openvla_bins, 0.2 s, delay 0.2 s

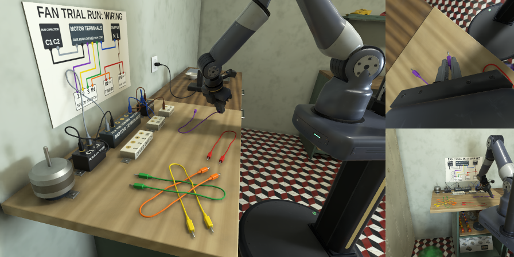R 116 -81 918, 27 60 76, 71 41 -57, 10. Base. Camera 388, 6 -89 -44

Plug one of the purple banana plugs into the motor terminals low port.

91 130 100 102 120 158 12 128 128 128
